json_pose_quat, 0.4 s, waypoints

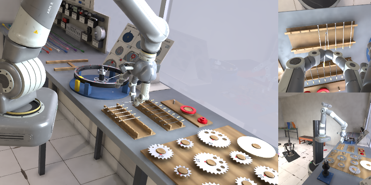R 453 144 101, -7 11 -99, -31 94 13, 0, tips 0 -11 176, 30 109 168, 0 10 178, -30 110 168. Base. Camera 231 -864 552, 21 90 -38, 98 -16 15
{"arm": {"position": [0.453, 0.144, 0.101], "rotation": [0.024, 0.161, -0.985, -0.060], "gripper": 0.000, "thumb": [0.000, -0.011, 0.176], "index": [0.030, 0.109, 0.168], "middle": [0.000, 0.010, 0.178], "ring": [-0.030, 0.110, 0.168]}, "base": [0.000, 0.000, 0.000]}

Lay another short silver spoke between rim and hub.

{"arm": {"position": [0.438, 0.255, 0.131], "rotation": [0.054, 0.049, -0.995, -0.070], "thumb": [0.000, -0.007, 0.174], "index": [0.030, 0.106, 0.171], "middle": [0.000, 0.004, 0.176], "ring": [-0.030, 0.106, 0.170]}}
